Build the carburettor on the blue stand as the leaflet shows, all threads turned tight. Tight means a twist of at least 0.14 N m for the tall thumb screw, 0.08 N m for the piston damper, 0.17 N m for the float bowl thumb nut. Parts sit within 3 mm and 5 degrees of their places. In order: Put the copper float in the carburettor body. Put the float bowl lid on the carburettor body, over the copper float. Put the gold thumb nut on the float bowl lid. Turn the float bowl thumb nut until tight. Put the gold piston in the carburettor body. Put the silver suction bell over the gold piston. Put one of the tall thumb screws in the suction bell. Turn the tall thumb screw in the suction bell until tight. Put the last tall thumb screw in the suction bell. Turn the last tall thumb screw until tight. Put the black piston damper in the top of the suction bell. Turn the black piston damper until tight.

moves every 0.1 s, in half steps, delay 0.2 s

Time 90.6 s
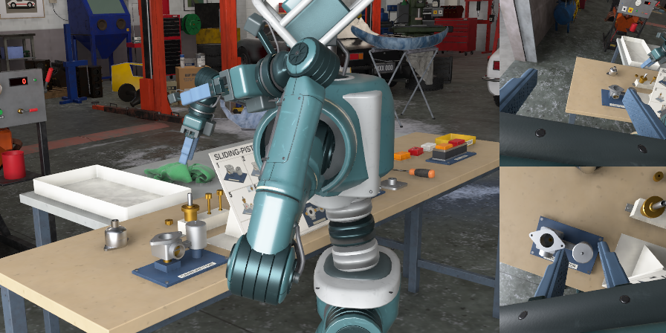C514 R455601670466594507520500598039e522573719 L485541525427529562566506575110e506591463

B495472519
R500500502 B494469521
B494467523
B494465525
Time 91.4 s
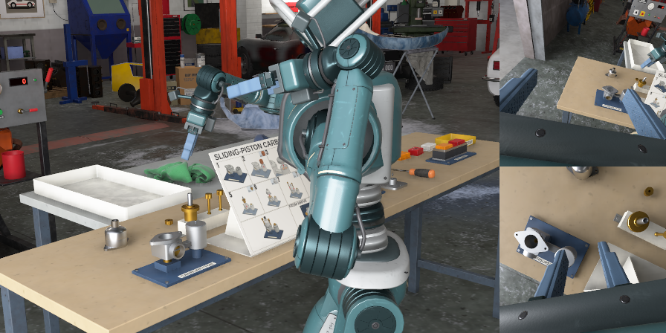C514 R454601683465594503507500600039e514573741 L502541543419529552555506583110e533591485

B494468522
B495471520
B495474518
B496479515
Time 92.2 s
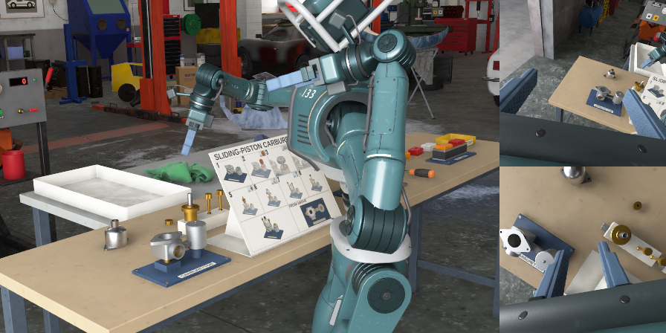C514 R452601694465594499496500600039e506573758 L516541561414529542545506589110e551591505

hold
hold
hold
hold
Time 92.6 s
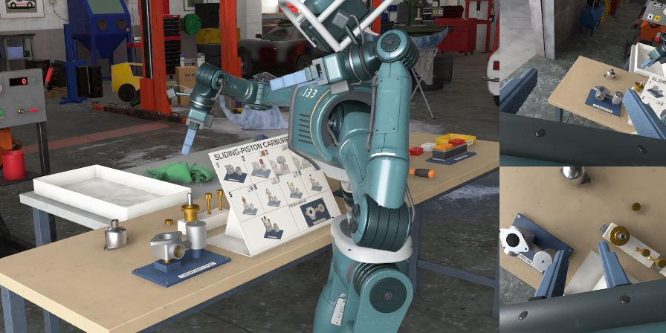C514 R452601694465594499495500600039e505573758 L516541562414529542545506589110e552591506

hold
hold
R492508516502498498500
R484516534504494498500
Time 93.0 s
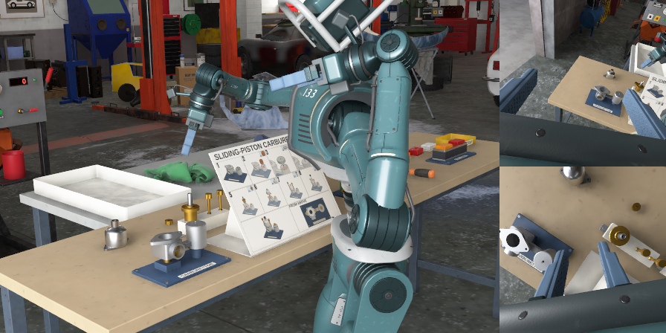C514 R452601694465594499495500600039e505573758 L516541562414529542545506589110e552591506

R476528552508480494500
R467538568516466492500
R463548576522456494500
R461554578524452496500
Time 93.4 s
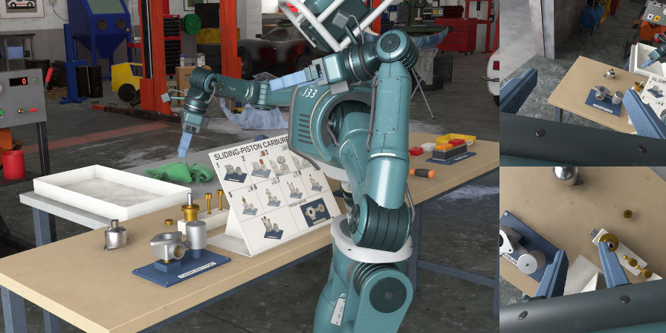C514 R447607705469595501481493598039e510573761 L516541562414529542545506589110e552591506

R461562576524450498500
R463566570524450498500
R469572562522448496500
R473580556518448492500
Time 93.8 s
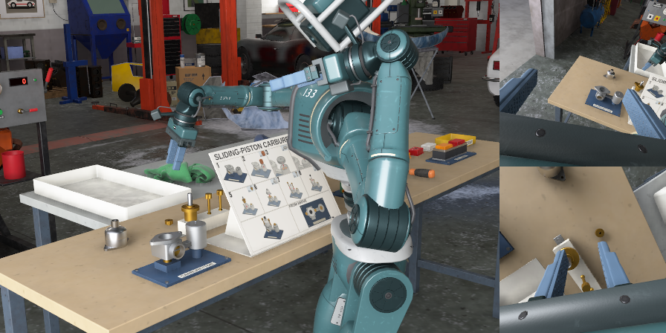C514 R438620721470595507447477582039e514575763 L516541562414529542545506589110e552591506

R478586548512448486500
R484588538508446480500
R490588526504448474500
R496586518500452470500
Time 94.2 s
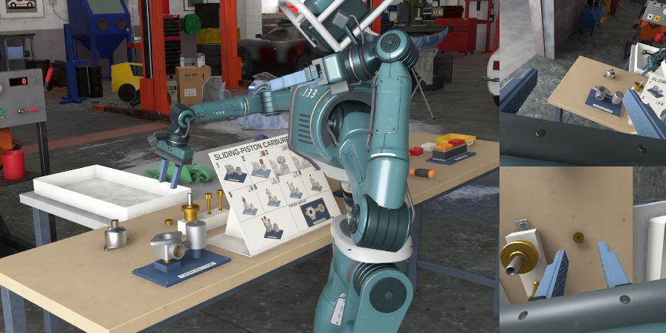C514 R433639732477597506417477552039e513579761 L516541562414529542545506589110e552591506

R500576510496460472500
R504564506496472478500
R504546502498484486500
R502532500498492492500
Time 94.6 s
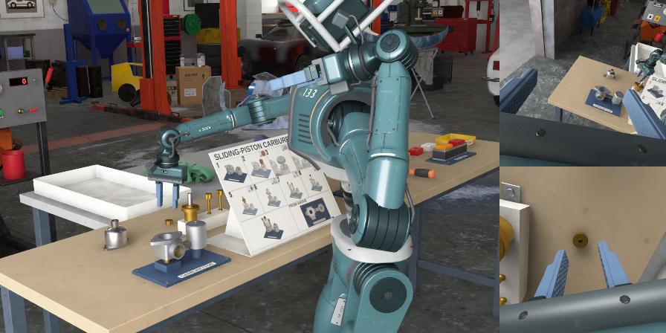C514 R432656735496600501403496525039e505585755 L516541562414529542545506589110e552591506

R500516500
hold
hold
R500512500
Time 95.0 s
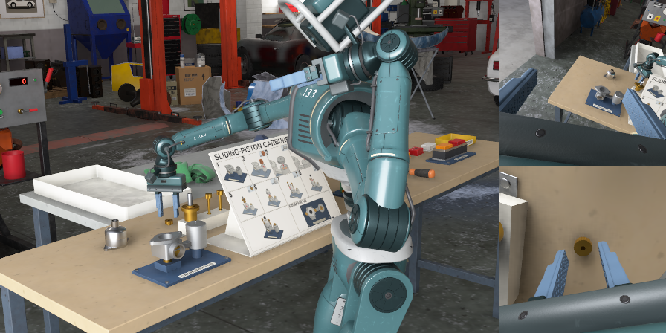C514 R432660735500600500402500521039e503587753 L516541562414529542545506589110e552591506

R500524500
R500526500
R500520500
R500510500
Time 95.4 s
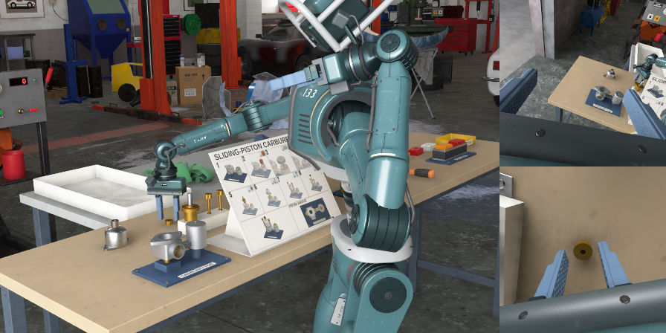C514 R432664735500600500402500522039e503589752 L516541562414529542545506589110e552591506

hold
hold
R500500500500500500478
hold
hold
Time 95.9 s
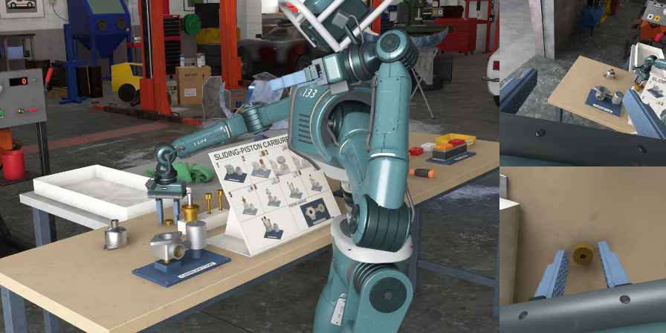C514 R432666735500600500402500522038e503590752 L516541562414529542545506589110e552591506

hold
hold
hold
R500500500500500500493
R500500500500500500504
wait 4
R498480500
R498458500
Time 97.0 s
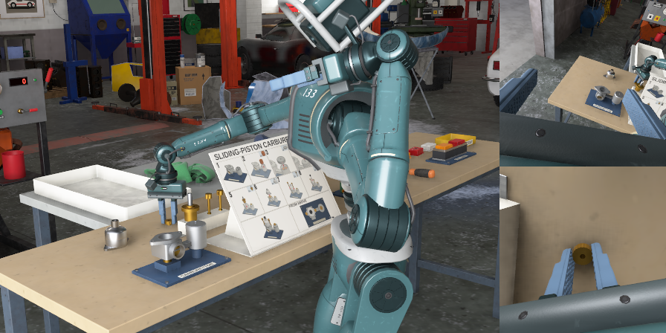C514 R432666735500600500402500522023e503590752 L516541562414529542545506589110e552591506

R500432500
R500416500e504462516
R498416500
R500430500
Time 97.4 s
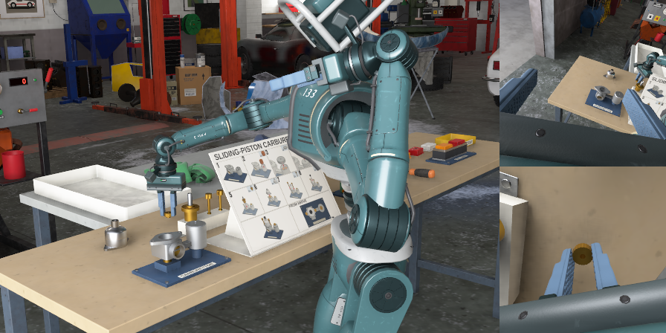C514 R432655735500600500402500522023e504584755 L516541562414529542545506589110e552591506

R500448500
R500464500
R500482500
hold
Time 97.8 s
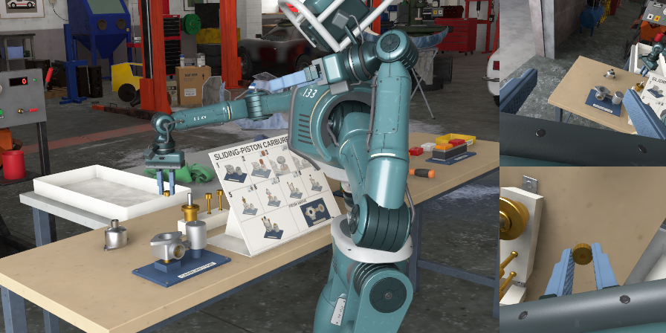C514 R432641735500600500402500522023e504579756 L516541562414529542545506589110e552591506

hold
hold
Re498484502
Re494472502
Re494470502
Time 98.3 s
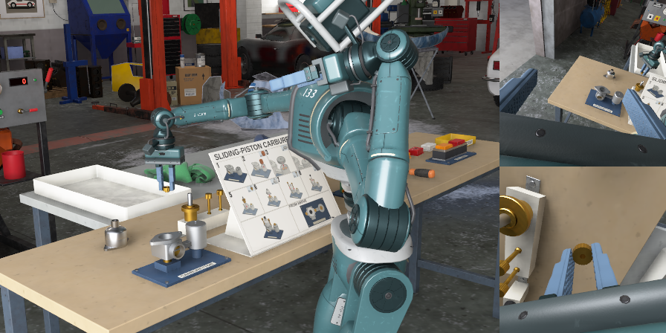C514 R432639735500600500402500522023e504578757 L516541562414529542545506589110e552591506

R500500500e492470500
Re494470500
Re496472500
Re494472498
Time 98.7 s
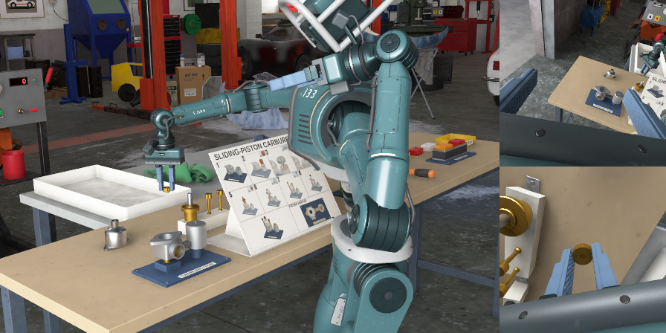C514 R432639735500600500402500522023e503571757 L516541562414529542545506589110e552591506

Re494470498
Re492468494 Le498500500
Re492470494
Re492476494
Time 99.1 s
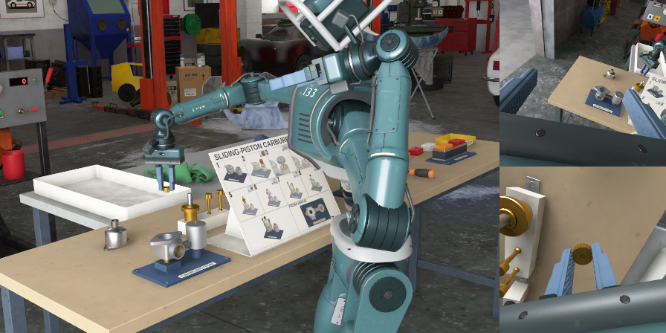C514 R432639735500600500402500522023e502565756 L516541562414529542545506589110e551591506

hold
hold
hold
hold
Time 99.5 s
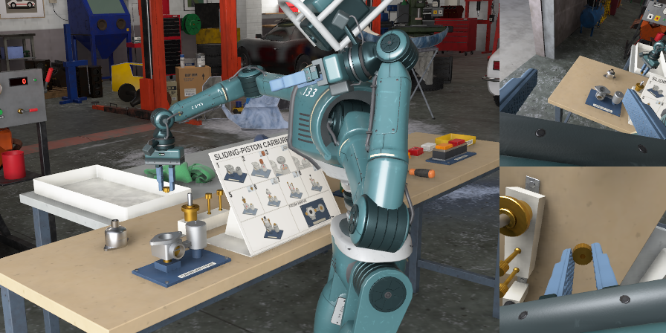C514 R432639735500600500402500522023e501562755 L516541562414529542545506589110e551591506

R500496482500498500500
R500494458500494500500
R501490432500480500500
R503488414500468500500
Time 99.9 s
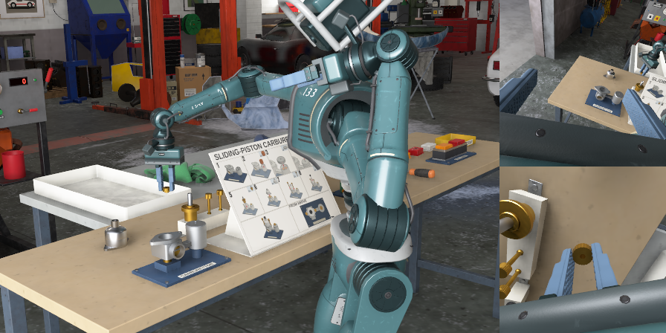C514 R432639731500600500402500520023e500561755 L516541562414529542545506589110e551591506

R505486402500460500500
R509486398500456500500e466488470
R515484396498454500500e466486468
R521484398498454500500e468488468
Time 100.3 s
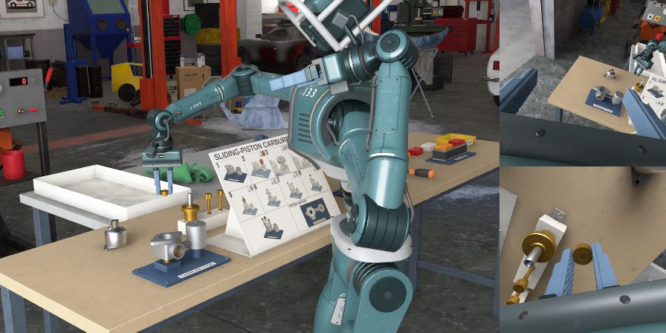C514 R434636710500600501400500491023e494560749 L516541562414529542545506589110e551591506

R527484400498452500500e470490468
R535486402500452500500e474488470
R547486408500454498500e476488470
R555484415500456498500
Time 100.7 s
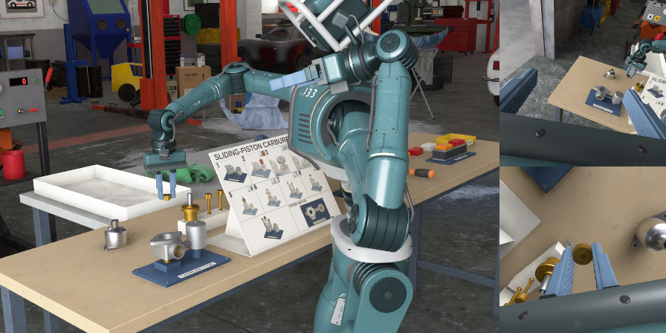C514 R440633688500600500410500456023e488557742 L516541562414529542545506589110e551591506

R561488421498456500500
R563496427498458500500
R555506439498466500500
R544516452500476498500
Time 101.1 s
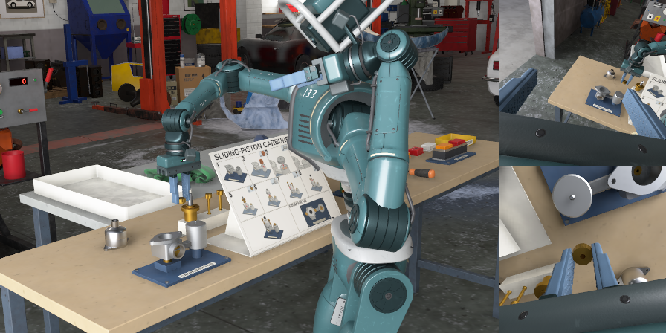C514 R454630670500600500430500429023e483555736 L516541562414529542545506589110e551591506

R526524470500488498500
R512524484
R504516496498498500500
hold
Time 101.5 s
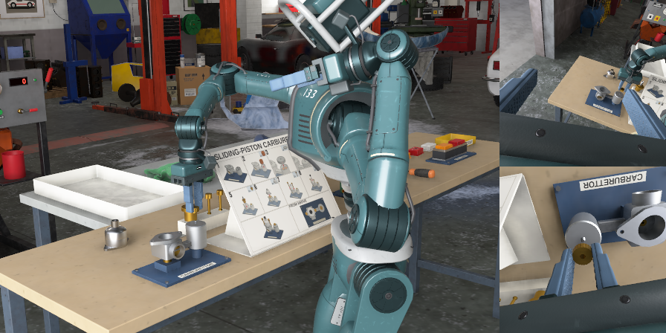C514 R460635663500600500438500421023e480557731 L516541562414529542545506589110e551591506

hold
R500498500
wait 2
R500506498502500502500
R500510498
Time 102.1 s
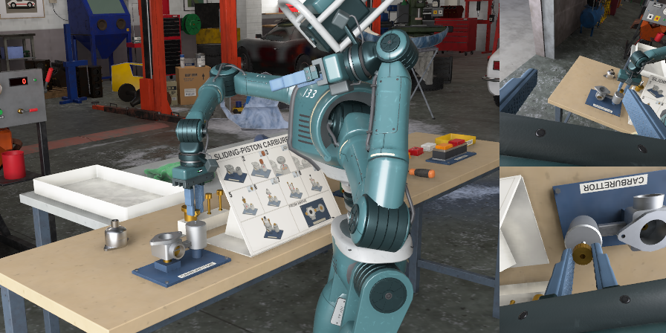C514 R460635663500600500439500421023e480558732 L516541562414529542545506589110e551591506

R500512498
R500512500
R500510500
R500508500
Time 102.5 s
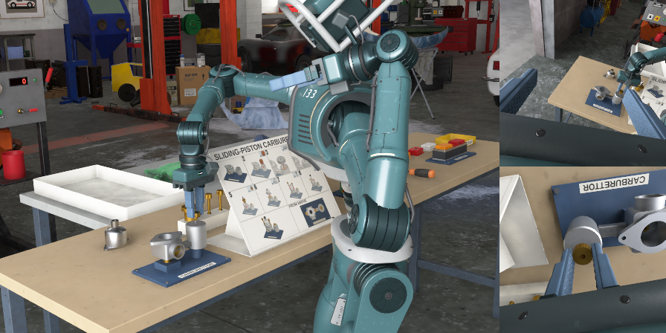C514 R460638663499600501439500421023e480559731 L516541562414529542545506589110e551591506

R500508500
R500506500e498496496
hold
hold
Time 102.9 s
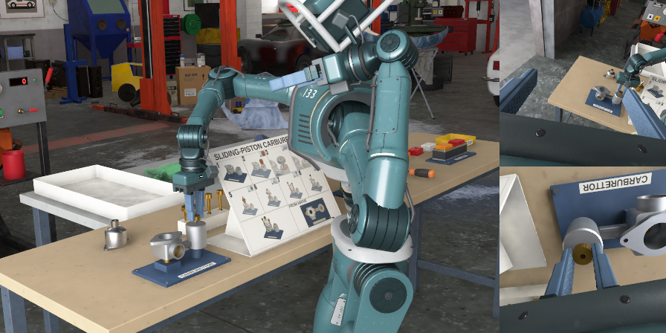C514 R460640663499600501439500421023e479559730 L516541562414529542545506589110e551591506

hold
R500500500500544502500
R500500500500586502500
R500500500500600500500
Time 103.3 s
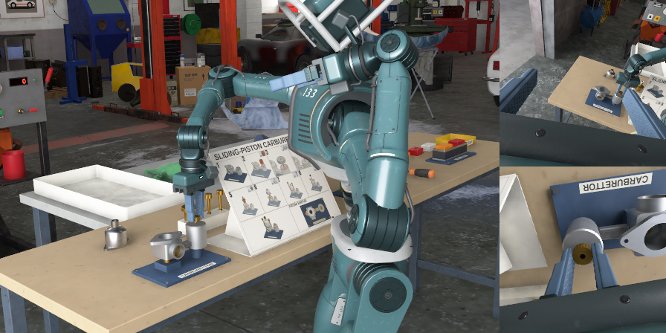C514 R460640663499600501436500423023e479559730 L516541562414529542545506589110e551591506

R500500500500600500500e500500500
R500500500500600502500
R500500500500602502500
R500500500500602502500
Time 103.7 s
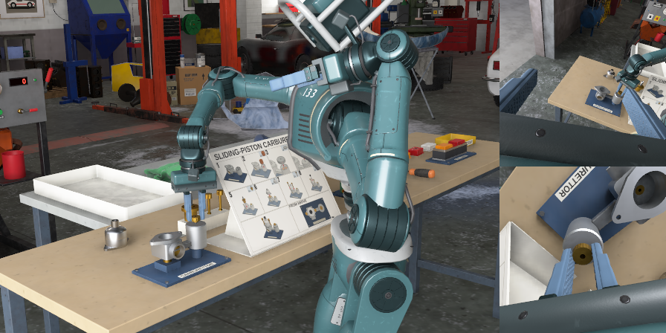C514 R460640663499600501401499488023e479559730 L516541562414529542545506589110e551591506

R500500498500602502500e500500500
R500500498500602502500
R500500498500600500500
R502500500498600500500e500500498
